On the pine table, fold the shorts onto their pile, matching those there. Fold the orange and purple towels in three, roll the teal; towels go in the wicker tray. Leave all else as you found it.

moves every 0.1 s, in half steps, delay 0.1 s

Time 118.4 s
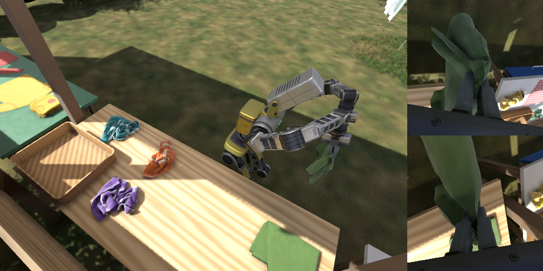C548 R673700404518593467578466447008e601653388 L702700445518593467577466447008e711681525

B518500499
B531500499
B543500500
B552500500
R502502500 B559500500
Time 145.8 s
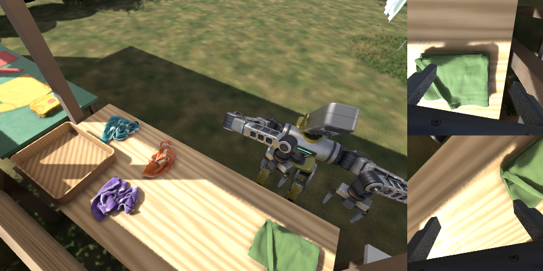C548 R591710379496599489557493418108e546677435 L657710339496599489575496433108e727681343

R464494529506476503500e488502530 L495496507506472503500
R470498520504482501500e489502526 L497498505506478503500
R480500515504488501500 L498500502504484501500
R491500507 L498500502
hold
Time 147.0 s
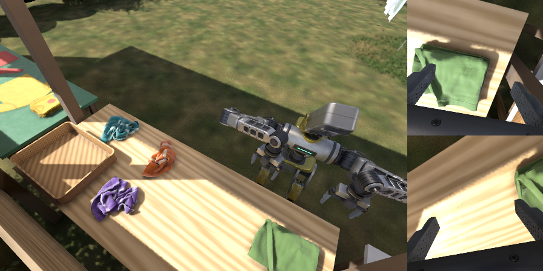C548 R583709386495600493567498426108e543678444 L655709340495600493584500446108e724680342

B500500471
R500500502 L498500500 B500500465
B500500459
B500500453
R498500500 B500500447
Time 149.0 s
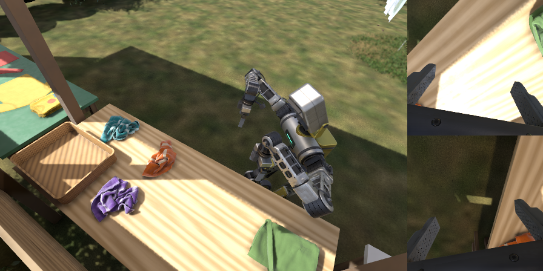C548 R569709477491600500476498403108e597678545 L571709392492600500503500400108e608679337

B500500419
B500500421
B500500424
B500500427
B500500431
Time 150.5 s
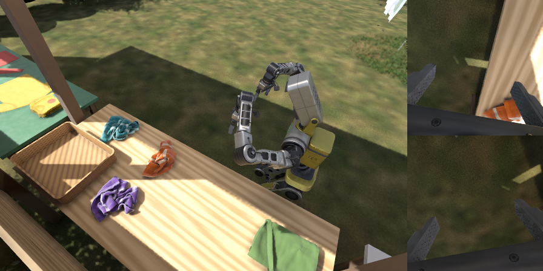C548 R607709526493600505423498437108e667678563 L558709457493600505442500419108e555680388

hold
B502500499
B507500500
B513500500
B519500500
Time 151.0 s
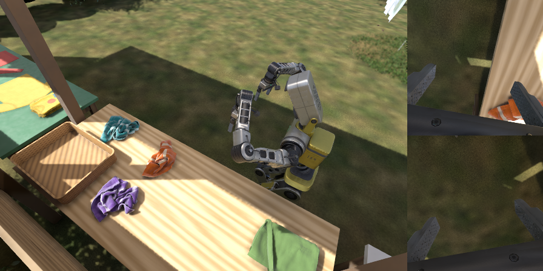C548 R607709528493600505422498438108e666678565 L557709460493600505441500420108e553680390

B525500500
B531500500
B537500500
B542500499
B546500499
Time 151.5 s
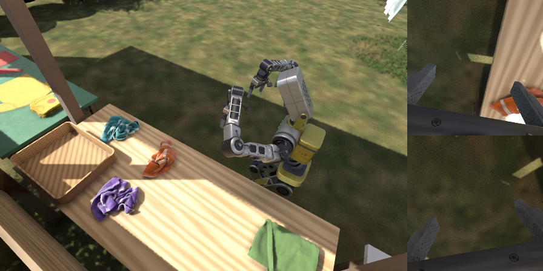C548 R596709536493600505422498438108e656678572 L545709467493600505441500420108e542680397

B551500500
L500500500 B555500500
B559500500
B562500500
B566500500
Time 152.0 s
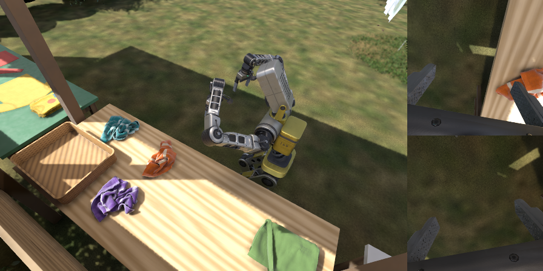C548 R572709551493600505422498438108e632678587 L522709483493600505440500420108e519680413

B569500499
B571500499
B572500500
B574500500
B575500500
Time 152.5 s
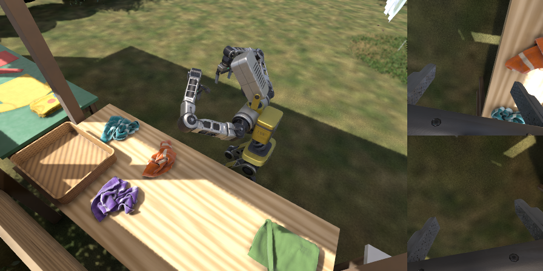C548 R538709574493600505421498438108e595678612 L488709506493600505440500420108e481680438

B575500499
B574500500
B574500500
B573500500
B572500499
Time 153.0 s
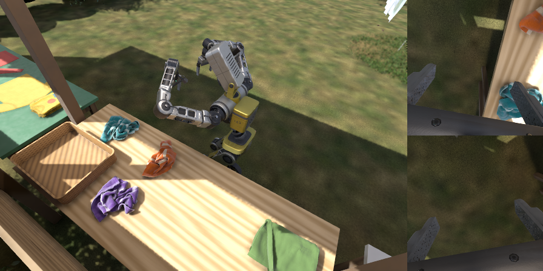C548 R505709596493600505421498438108e562678634 L454709528493600505440500420108e448680460

B570500499
B567500500
B564500500
B560500500
B556500500
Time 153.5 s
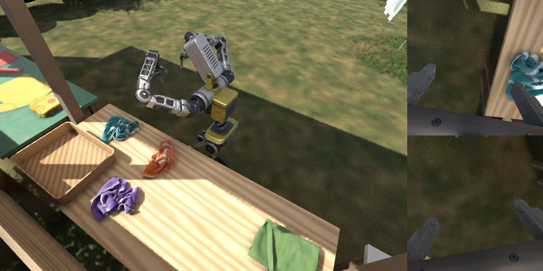C548 R475709617493600505421498438108e533678654 L424709549493600505440500420108e418680480

B552500500
B548500499
B544500499
B539500500
B533500500
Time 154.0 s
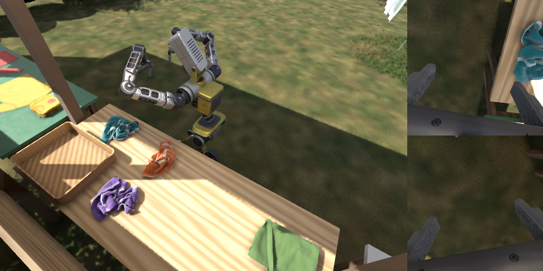C548 R453709632493600505421498438108e512678668 L402709563493600505440500420108e398680495

B527500500
B521500500
B516500500
B510500500
hold
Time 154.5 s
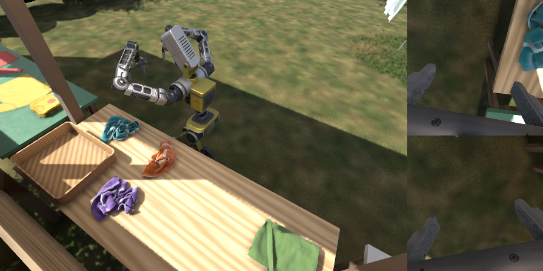C548 R444709638493600505421498438108e504678673 L393709570493600505440500420108e389680500

B500500503
B500500509
B500500517
B500500523
R500500498500498500500 L500500498 B500500530
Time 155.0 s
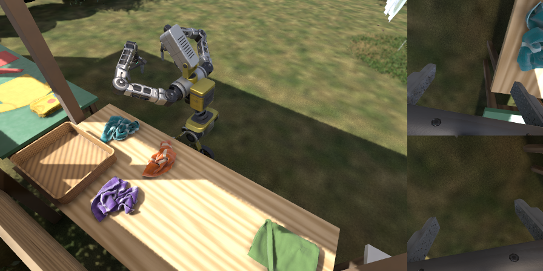C548 R441709637493600505423498436108e500678674 L392709568493600505442500418108e390680498

B501500536
R498500498 B501500542
B500500548
B500500554
B500500559
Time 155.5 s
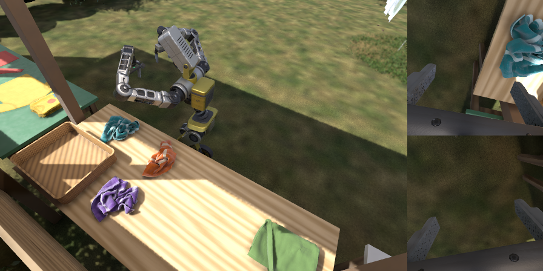C548 R430709629492600504433498426108e483678674 L391709553492600504454500411108e399680483

L500500498 B500500563
B500500567
B500500572
B500500576
B500500579
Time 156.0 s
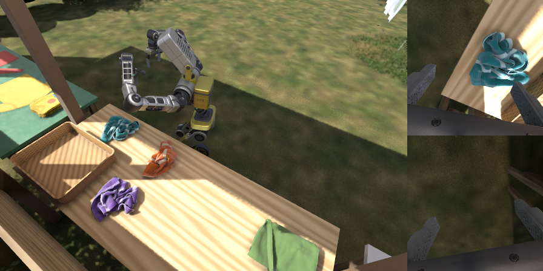C548 R413709608492600502455498410108e449678665 L396709525491600502480500402108e425680458

R500500498 L500500500500498500500 B500500581
B500500583
B500500584
B500500585
B500500586
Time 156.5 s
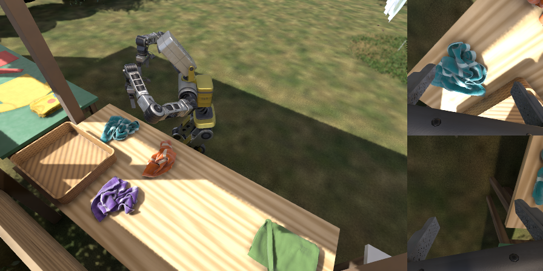C548 R401709580492600499485498401108e418678645 L410709496491600499511500401108e458680441

B500500586
B500500586
B500500584
B500500582
B500500580
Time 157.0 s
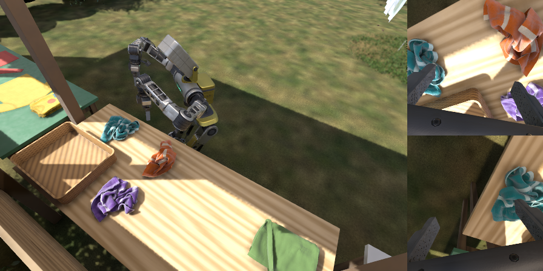C548 R398709549492600496517498401108e394678616 L433709472492600496542500409108e496680435

B500500577
B500500574
B500500570
B500500566
B500500561
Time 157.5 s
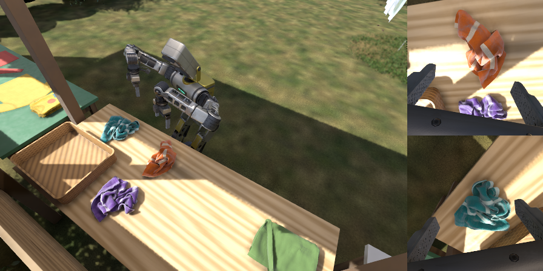C548 R403709522494600494543498410108e381678586 L458709458493600494565500424108e528680440

B500500556
R498500500 B500500551
B500500545
R498500502 B500500539
L498500500 B500500533
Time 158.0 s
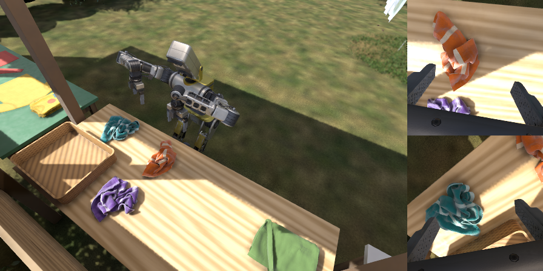C548 R411709505495600493560498420108e377678565 L478709452495600493579500438108e549680448

L498500500500502500500 B500500527
B500500520
B500500513
L498500500 B500500506
hold
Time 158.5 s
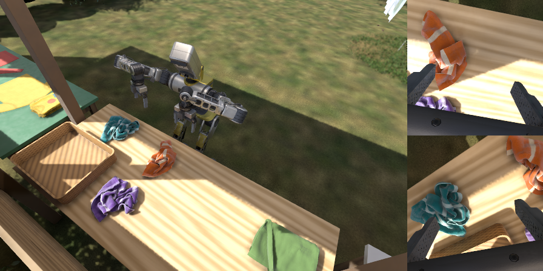C548 R415709499495600493566498425108e377678557 L486709451495600493583500444108e556680451

hold
hold
hold
L491508493
L478518487498502502497
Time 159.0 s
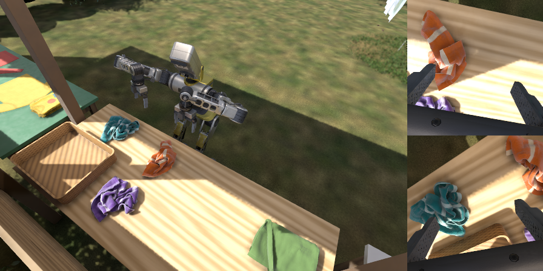C548 R415709499495600493566498425108e377678557 L485709451495600493583500444108e556680451

L465530479496504503500
L456538472495504505500
L447546465493504505497
L442548462493504505493
L440550462493506505500
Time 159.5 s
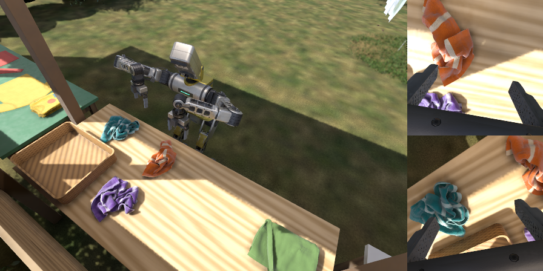C548 R415709499495600493566498425108e377678557 L474719444492599489581500441098e549683448

L440550464493506507497
L442550464493506507500e462514491
L442548462493504507496
L442548462493504505500
L442550464493506505497
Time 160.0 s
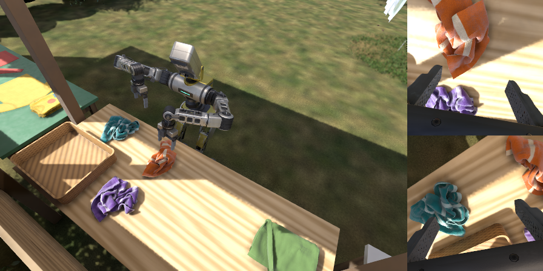C548 R415709499495600493566498425108e377678557 L457733433486598483578500437091e536689445

L440548464493506505500
L440548464493504507496
L440548462493504507500
L442548462493506507497
L445546465493506505500e454522504
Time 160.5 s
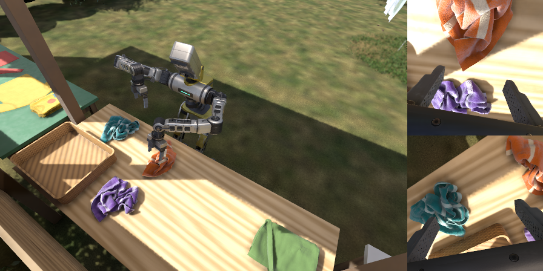C548 R415709499495600493566498425108e377678557 L441746423480595478574500433081e524696444

L451542468495504505500
L460530475497502505500
L473522483496502503500
L485510492496502503500
hold
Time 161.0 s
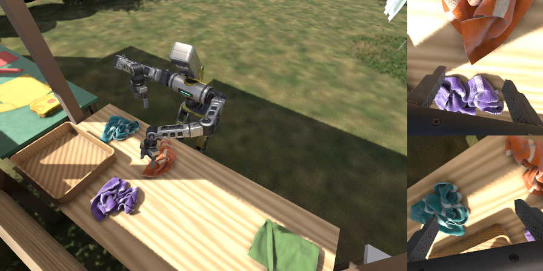C548 R415709499495600493566498425108e377678557 L432754417477594475573500431081e516700445

hold
hold
L500510498500502500497
L499522496500502500495
L497536494500504500500
L495544493500506500497
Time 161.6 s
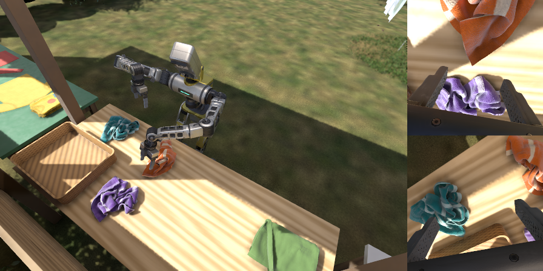C548 R415709499495600493566498425108e377678557 L432757417476594475572500430076e515703445

L493554491500506500500
L490556489500506500500
L488558488500506500500e480524505
L488556488e480524505
L486552490
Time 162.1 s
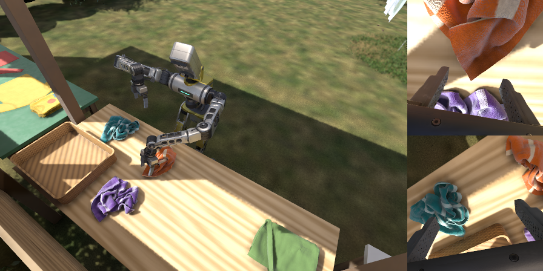C548 R415709499495600493566498425108e377678557 L429772414475594477568500427073e511711446

L488548489
L489538491
L493526493
L495512497
hold
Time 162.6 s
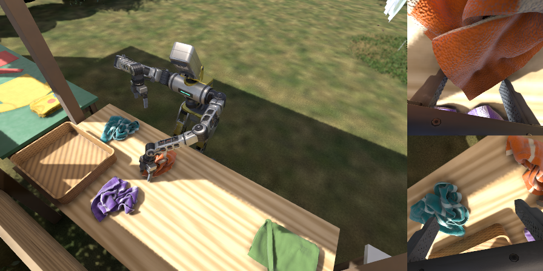C548 R415709499495600493566498425108e377678557 L427781412475594477568500426073e507716448

hold
L500500500500500500495
hold
L500500500500500500495
hold
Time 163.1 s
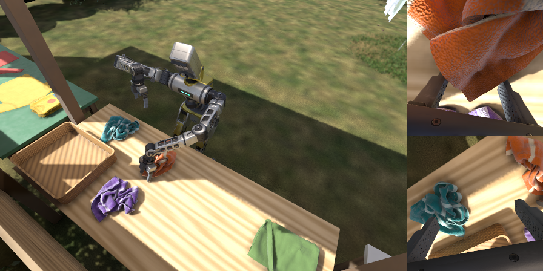C548 R415709499495600493566498425108e377678557 L426782412475594477568500426063e507716448

L500500500500500500495
hold
L500500500500500500495
hold
L500500500500500500495
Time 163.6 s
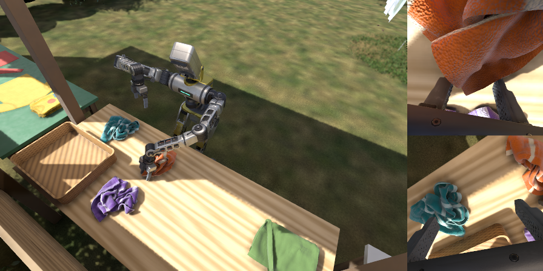C548 R415709499495600493566498425108e377678557 L426782412475594477568500426053e507716448

hold
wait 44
L500500500500500500495
hold
hold
L500500500500500500495
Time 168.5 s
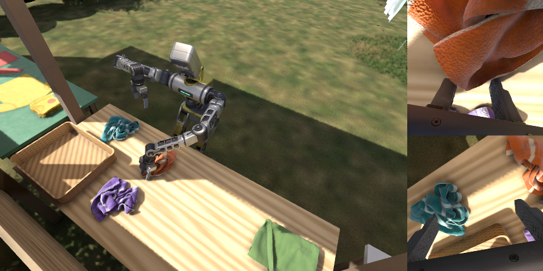C548 R415709499495600493566498425108e377678557 L426782412475594477568500426043e507716448

hold
L500500500500500500497
hold
hold
L500500500500500500495
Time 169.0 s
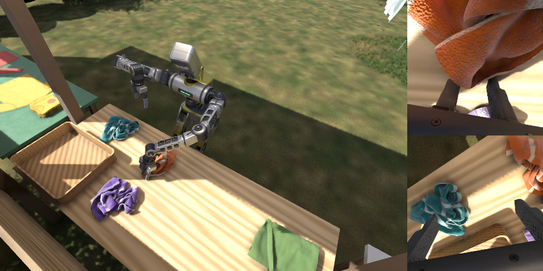C548 R415709499495600493566498425108e377678557 L426782412475594477568500426035e507716448

hold
L500500500500500500495
hold
L500500500500500500497
hold
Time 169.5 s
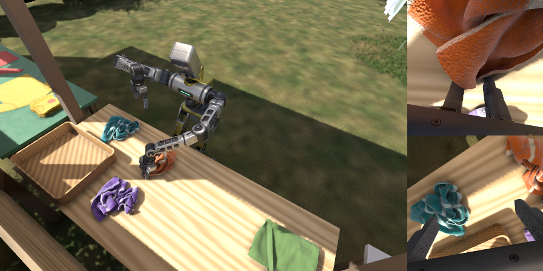C548 R415709499495600493566498425108e377678557 L426782412475594477568500426022e507716448

L500500500500500500495
hold
L500500500500500500495
hold
hold
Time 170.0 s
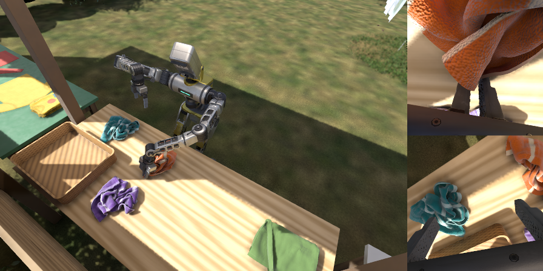C548 R415709499495600493566498425108e377678557 L426782412475594477568500426012e507716448

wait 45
L500500500500500500497
L500500500500500500505
hold
L500500500500500500505
hold
L500500500500500500505
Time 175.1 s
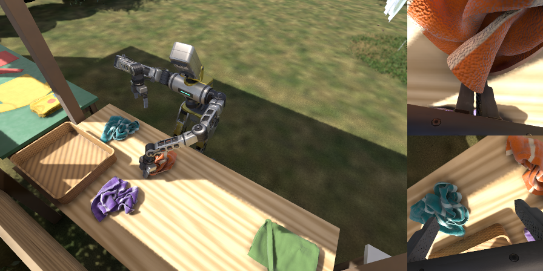C548 R415709499495600493566498425108e377678557 L426782412475594477568500426005e507716448

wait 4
R498500500497498496500 L502488502
R496502503495498495496 L505476505
R497504505493496491500 L509460509
R495504505490494487494 L512450512
R493504505488492484500 L514440514
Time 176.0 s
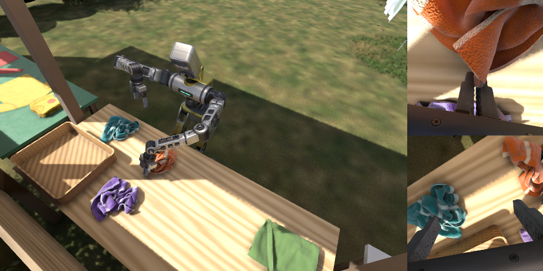C548 R414709500502599488568489427101e375681561 L428774413475594477568500426005e511712446

R493504505486492484496 L514436516e523462493
R493506505486492484500 L514436516e522460495
R495504505486494484496 L514436516e522462497
R495506505487494482500 L514436516e518466498
R496504503487492482497 L514436516e518466500
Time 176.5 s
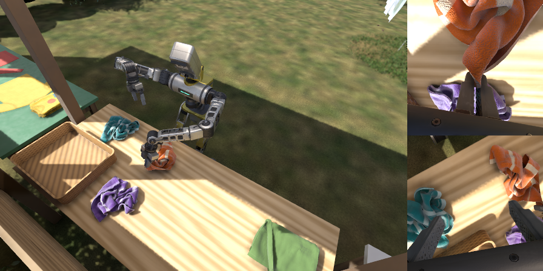C548 R413711501519595476569469434093e370689571 L432757418475594477568500426005e517702445

R496506503486492484500 L514436514e520466501
R498506500486494484500 L514436514e516470502
R498504498488496486500 L514434514501500504500e522470501
R498504498488496488495 L514436516501502506500e526472500
R500506498488498488500 L514434514501502506500e525472503
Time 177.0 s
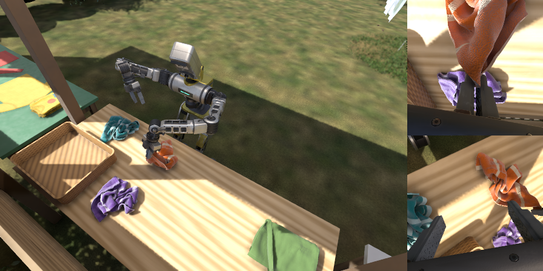C548 R412712501532589467567454442085e369695578 L436741421473593477568501426005e521696445

R500506498490498487500 L514434514501500506500e523474503
R498506498490498487500 L514434514501500508500e523476503
R498506498488498488495 L516436514503502508500e523478503
R498508498488498486500 L516436514501502506500e521476505
R498508498490498485500 L514434512501500506500e519474507
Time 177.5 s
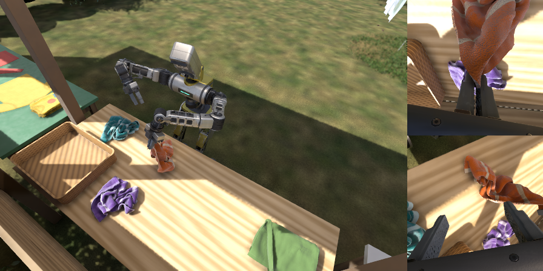C548 R412713500543580458562440449080e369700585 L440724425467592478566506425005e528689446

R500508498490498487500 L514434512501500506500
R500506498488498488495 L516434512501502508500
R497506496488500488500 L518434512501502508500
R497506496488500488500 L518436512501500506500
R497508496488498486500 L516436512501500506500
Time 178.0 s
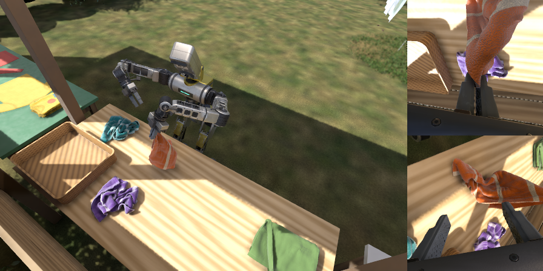C548 R411716500554568450554427458075e370705593 L444704429460589479565511425005e533682448

R497508496488498486496 L516434512501502508500
R497508496490498487500 L517434510501502508500e514474512
R500508498490498487497 L519436509503500506500
R499508496488498488500 L517434510501500506500
R497508496488498488500 L517434510501500508500
